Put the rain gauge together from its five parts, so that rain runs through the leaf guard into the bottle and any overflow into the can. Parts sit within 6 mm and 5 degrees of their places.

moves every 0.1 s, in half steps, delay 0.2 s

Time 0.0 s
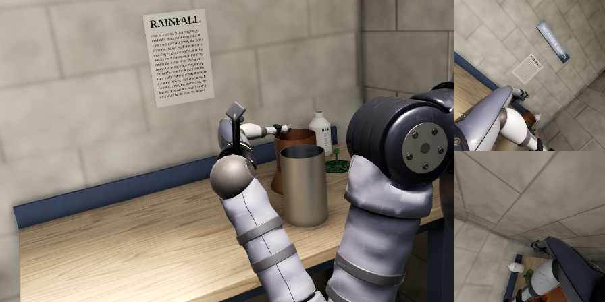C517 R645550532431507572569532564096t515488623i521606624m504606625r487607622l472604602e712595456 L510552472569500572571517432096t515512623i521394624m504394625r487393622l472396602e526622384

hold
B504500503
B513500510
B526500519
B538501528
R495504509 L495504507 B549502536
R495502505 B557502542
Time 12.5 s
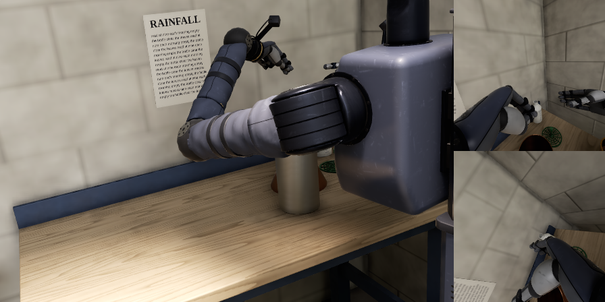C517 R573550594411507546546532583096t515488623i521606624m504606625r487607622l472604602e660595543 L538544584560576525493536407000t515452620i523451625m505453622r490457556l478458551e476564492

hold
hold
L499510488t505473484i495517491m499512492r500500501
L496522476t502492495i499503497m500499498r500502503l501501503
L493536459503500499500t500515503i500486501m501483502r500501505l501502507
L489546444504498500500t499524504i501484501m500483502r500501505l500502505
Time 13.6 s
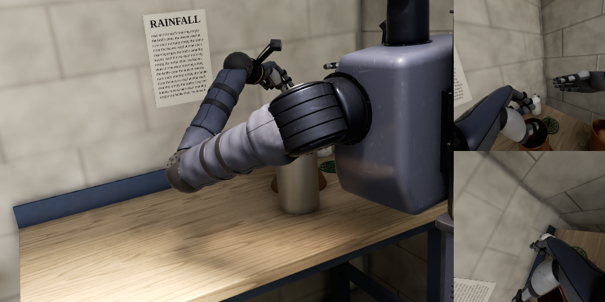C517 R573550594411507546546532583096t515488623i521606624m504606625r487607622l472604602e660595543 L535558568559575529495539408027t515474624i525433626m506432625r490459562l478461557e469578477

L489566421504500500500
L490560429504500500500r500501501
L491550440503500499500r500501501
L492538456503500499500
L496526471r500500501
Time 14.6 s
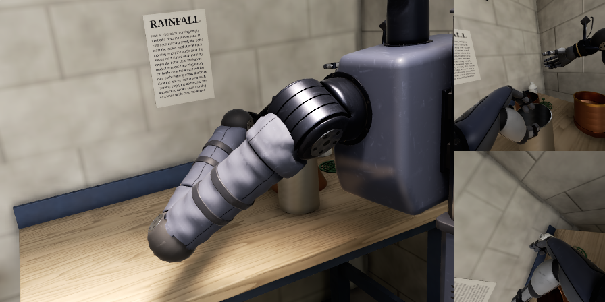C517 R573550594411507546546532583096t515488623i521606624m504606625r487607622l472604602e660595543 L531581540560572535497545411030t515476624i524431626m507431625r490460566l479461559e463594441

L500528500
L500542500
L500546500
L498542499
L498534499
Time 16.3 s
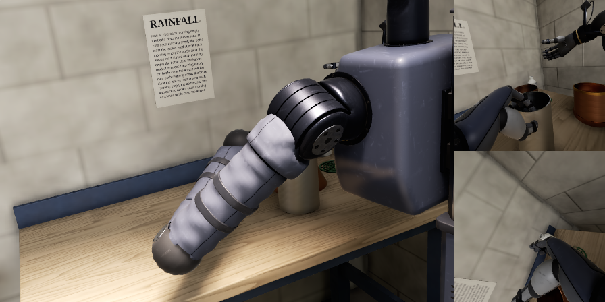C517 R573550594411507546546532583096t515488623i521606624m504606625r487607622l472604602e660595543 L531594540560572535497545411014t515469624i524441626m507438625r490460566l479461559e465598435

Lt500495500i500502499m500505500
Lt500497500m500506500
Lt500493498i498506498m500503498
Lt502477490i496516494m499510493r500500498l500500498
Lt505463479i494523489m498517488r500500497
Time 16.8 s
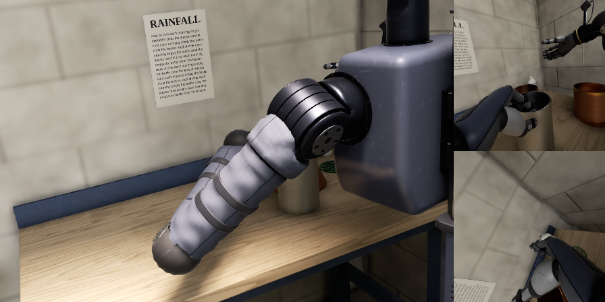C517 R573550594411507546546532583096t515488623i521606624m504606625r487607622l472604602e660595543 L531594540560572535497545411003t515464625i524445626m507446626r490460566l479461559e465598436

Lt506460475i494524487m498519488r500500497l500500497
L500496500t506461476i493525487r500500497
L500484500r500500497l501499498
L500470500r500500497l501499498
L500450500r500500497l500499498
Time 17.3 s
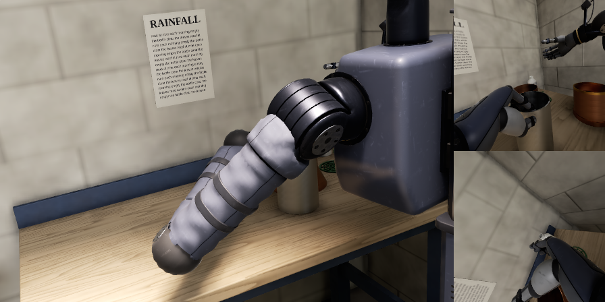C517 R573550594411507546546532583096t515488623i521606624m504606625r487607622l472604602e660595543 L531594540560573534497545411000t516460623i524447626m506448624r490460563l479460556e465598436

L501434498500500500500
L501430498r500499497l500500498
L500434500
L500446500500500500500l500499498
L500462500
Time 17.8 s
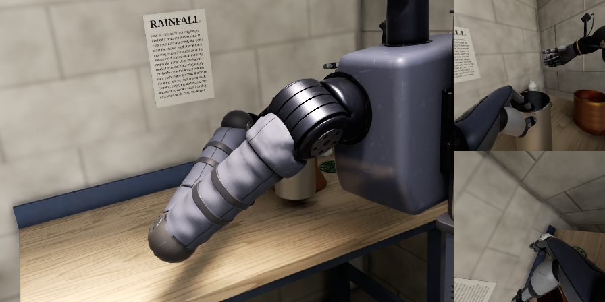C517 R573550594411507546546532583096t515488623i521606624m504606625r487607622l472604602e660595543 L531581540559573534497544410000t515460623i524448626m506448624r490459558l479459553e463594442

L500480500r499499499l500499499
hold
hold
hold
L500482500
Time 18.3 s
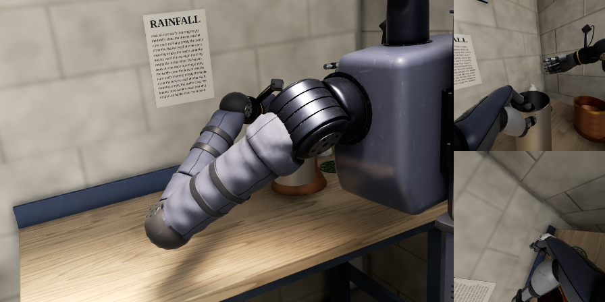C517 R573550594411507546546532583096t515488623i521606624m504606625r487607622l472604602e660595543 L531573540559573533497544410000t515460623i524448626m506448624r490458556l478458551e461591446

L500462500
L501438503500502500500
L501422507498502499500
L502406519496500498500
L504400533496500498500
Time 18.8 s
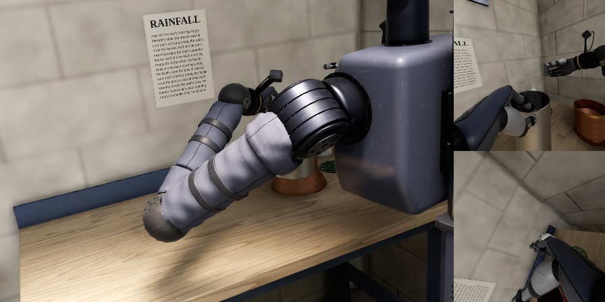C517 R573550594411507546546532583096t515488623i521606624m504606625r487607622l472604602e660595543 L531566541560573533497543410000t515460623i524448626m506448624r490458556l478458551e460587451

L505406549496500498500
L507418563497500496500
L511438579497500496500t505462477i492525486m499517489r500499499
L512456590496500498500
L512480599498500499500
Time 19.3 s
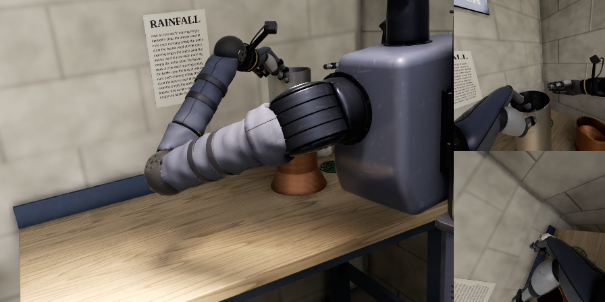C517 R573550594412507546546532583096t515488623i521606624m504606625r487607622l472604602e660595543 L532542551561574529497539408000t515460623i524448626m506448624r490458556l478458551e461571471

L512502599498500499500
L510524589499500497500
L508534575
L505536554501498498500
L502528532
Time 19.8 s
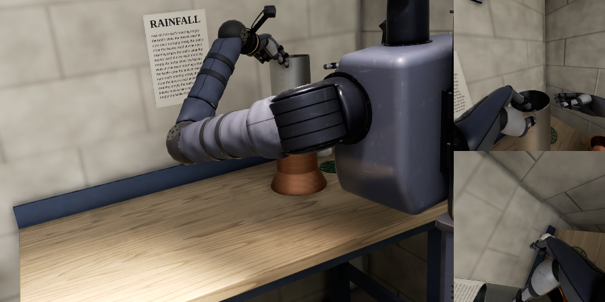C517 R573550594412507546546532583096t515488623i521606624m504606625r487607622l472604602e660595543 L536538576562574525496535407000t515460623i524448626m506448624r490457556l478458551e472564488

L500516513
hold
hold
hold
hold
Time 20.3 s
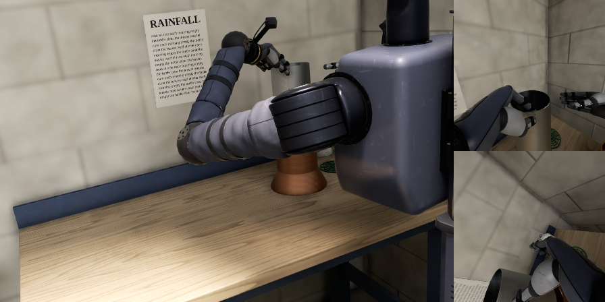C517 R573550594411507546546532583096t515488623i521606624m504606625r487607622l472604602e660595543 L537545584563574525497535406000t515460623i524448626m506448624r490457556l478458551e476566491

hold
L497506496496500498500
L495514496494500499500i492526485m499517490
L497520496
L498522499498500499500
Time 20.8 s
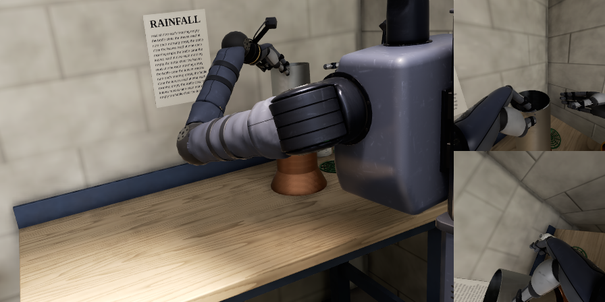C517 R573550594411507546546532583096t515488623i521606624m504606625r487607622l472604602e660595543 L537545584563574525497534406000t515460623i524448626m506448624r490457556l478458551e476566491

L501520503
L501518507
L502516505
L501514503
L500508500
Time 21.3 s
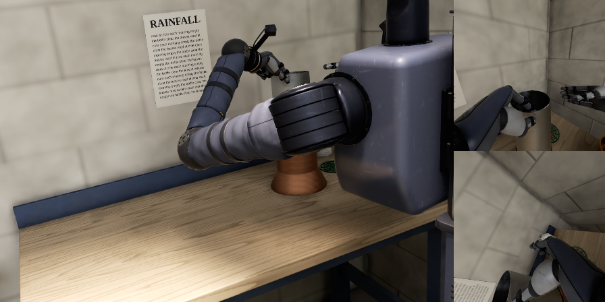C517 R573550594411507546546532583096t515488623i521606624m504606625r487607622l472604602e660595543 L536551584563574523497531405000t515460623i524448626m506448624r490457556l478458551e476568490

hold
hold
L498506490504500500500
L499514484509500500500
L499520479513500500500e484528473
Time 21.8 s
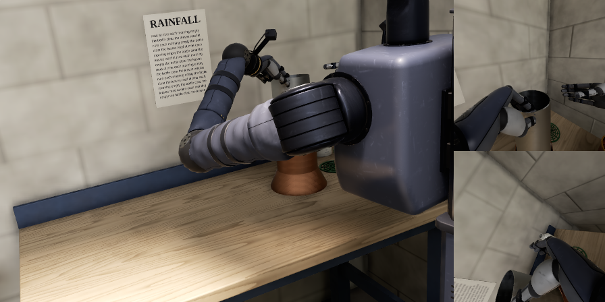C517 R573550594411507546546532583096t515488623i521606624m504606625r487607622l472604602e660595543 L536553585563574523497531405000t515460623i524448626m506448624r490457556l478458551e476570490

L500522478513500500500
L498536486
L500550496
L501568498
L501580498
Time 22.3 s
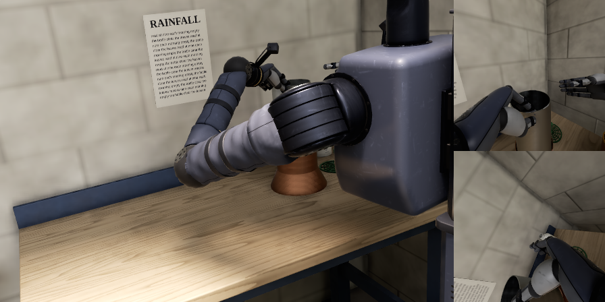C517 R573550594411507546546532583096t515488623i521606624m504606625r487607622l472604602e660595543 L536560581563572529497539408000t515460623i524448626m506448624r490457556l478458551e473577484

L500586500
L500584500
L501574498
L499560497
L499540497
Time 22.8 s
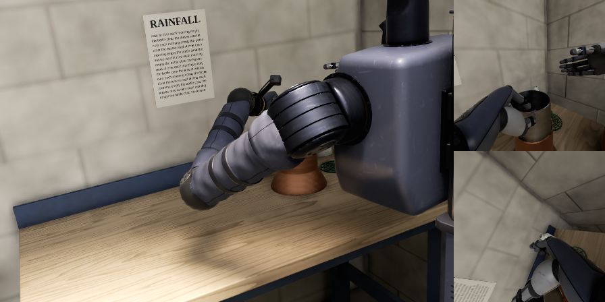C517 R573550594411507546546532583096t515488623i521606624m504606625r487607622l472604602e660595543 L536581581563572529497539408000t515460623i524448626m506448624r490457556l478458551e476588477

L499526497
L499518497
L499514497
L501506498
hold
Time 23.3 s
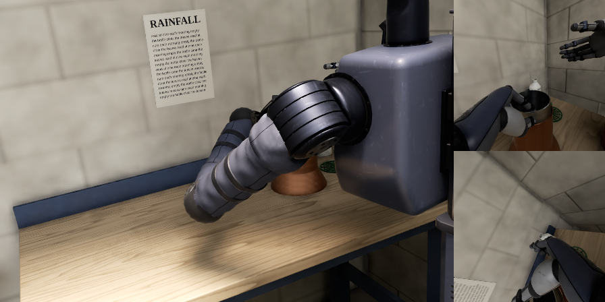C517 R573550594411507546546532583096t515488623i521606624m504606625r487607622l472604602e660595543 L536592581563572529497539408000t515460623i524448626m506448624r490457556l478458551e477593474

hold
Lt505462478i492527485
Rr500499500
Ri501500500m501500500r500480501l501492504
Ri502500500m502500500r501448487l503463506
Ri502500500r502438457l507439486
Rr502460447l506448460
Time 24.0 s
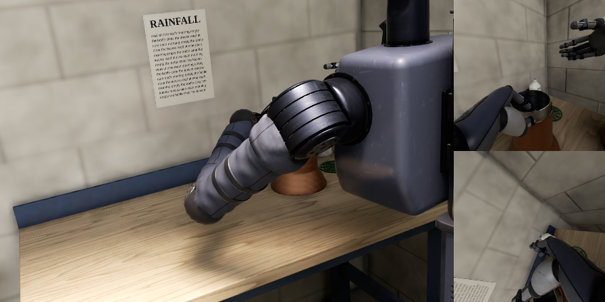C517 R573550594411507546546532583096t515488623i522605624m505606625r487593623l472598605e660595543 L536592580563572529497539408000t515460623i524448626m506448624r490457556l478458551e477593473

Rl504475456
Rr501499488l500497475
Rr500500498l500500492
Rt500504501i500493501m500496500r500500497l500501495 L500504500500500500500t503471485i494521489m499513493
Rt500512501i500485501m500488500 Lt501489496i498508497m500504498
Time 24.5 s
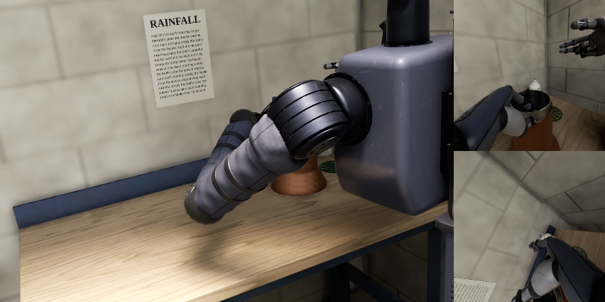C517 R573550594411507546546532583096t515488623i523606624m506606625r490540569l478539564e660595543 L536592580563572529497539408000t515460623i524448626m506448624r490457556l478458551e477593474

Ri501486501m500488500 Lt500501500i500499500m499499500
Rt500513500i501489500m500488500 Lt500502500i500498500m498498500
Rt500512500i500490500m500488500 Lt500503500i500498500m500497500
Rt500507500i500496500m500489500 Lt499504500i500497499m499497499
Rt500506500i500496500m501495500 Lt499513501i499487499m499488500r500501504l501502503
